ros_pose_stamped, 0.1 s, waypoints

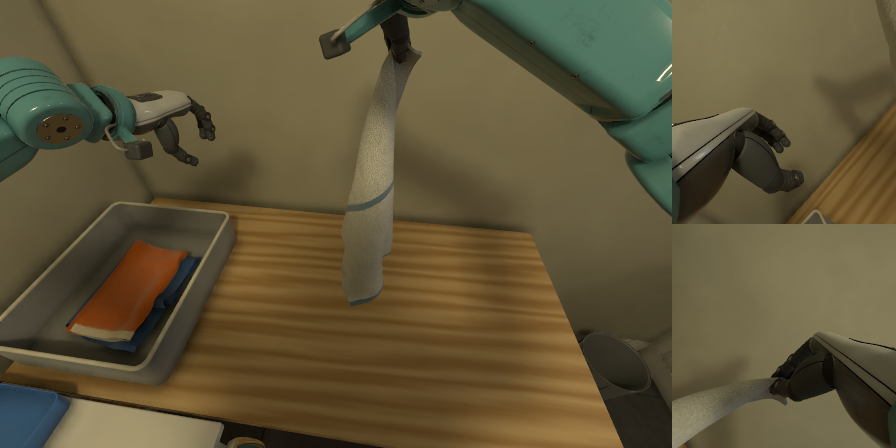R 549 -30 651, 53 -22 -82, 84 28 47, 0, tips 16 38 125, 22 51 126, 5 50 126. L 535 293 492, 36 -9 -93, -90 21 -37, 40, tips 15 -19 124, 21 -74 125, 4 -75 125. Base. Head 6 46. Camera 103 8 768, 69 7 -72, 10 -99 0
right_pose: {position: {x: 0.5494, y: -0.0300, z: 0.6513}, orientation: {x: 0.595, y: 0.745, z: 0.082, w: 0.289}}
right_gripper: {position: 0.0000}
right_thumb: {thumb_x: 0.0157, thumb_y: 0.0381, thumb_z: 0.1254}
right_index: {index_x: 0.0219, index_y: 0.0508, index_z: 0.1258}
right_middle: {middle_x: 0.0050, middle_y: 0.0503, middle_z: 0.1256}
left_pose: {position: {x: 0.5350, y: 0.2926, z: 0.4919}, orientation: {x: -0.611, y: 0.768, z: -0.150, w: 0.118}}
left_gripper: {position: 0.0400}
left_thumb: {thumb_x: 0.0148, thumb_y: -0.0194, thumb_z: 0.1243}
left_index: {index_x: 0.0209, index_y: -0.0741, index_z: 0.1253}
left_middle: {middle_x: 0.0045, middle_y: -0.0748, middle_z: 0.1255}
base: {forward: 0.0000, left: 0.0000, turn_left: 0.000}
head: {pan: 0.101, tilt: 0.800}

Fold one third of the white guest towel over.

right_pose: {position: {x: 0.5486, y: -0.0299, z: 0.6523}, orientation: {x: 0.596, y: 0.744, z: 0.087, w: 0.288}}
right_thumb: {thumb_x: 0.0191, thumb_y: 0.0708, thumb_z: 0.1105}
right_index: {index_x: 0.0190, index_y: 0.0299, index_z: 0.1162}
right_middle: {middle_x: 0.0050, middle_y: 0.0406, middle_z: 0.1200}
left_pose: {position: {x: 0.5349, y: 0.2927, z: 0.4926}, orientation: {x: -0.614, y: 0.766, z: -0.148, w: 0.117}}
left_gripper: {position: 0.0399}
left_thumb: {thumb_x: 0.0150, thumb_y: -0.0192, thumb_z: 0.1243}
left_index: {index_x: 0.0209, index_y: -0.0742, index_z: 0.1253}
left_middle: {middle_x: 0.0045, middle_y: -0.0749, middle_z: 0.1255}
head: {pan: 0.085, tilt: 0.794}
